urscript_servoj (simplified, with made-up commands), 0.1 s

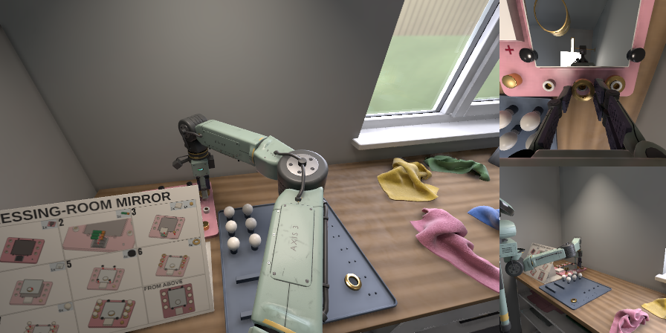R joints 23 103 -93 77 -77 90 -51, 804 165 62, 0 0 -100, 97 24 0, 38. Torso joints 601. Base. Camera 244 0 549, 83 0 -56, 0 -100 0
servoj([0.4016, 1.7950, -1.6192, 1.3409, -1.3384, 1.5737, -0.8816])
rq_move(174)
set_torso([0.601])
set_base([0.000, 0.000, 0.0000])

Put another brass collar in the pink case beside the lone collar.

servoj([0.4043, 1.7845, -1.6271, 1.3506, -1.3466, 1.5620, -0.8763])
rq_move(191)
set_base([0.000, 0.000, -0.0001])
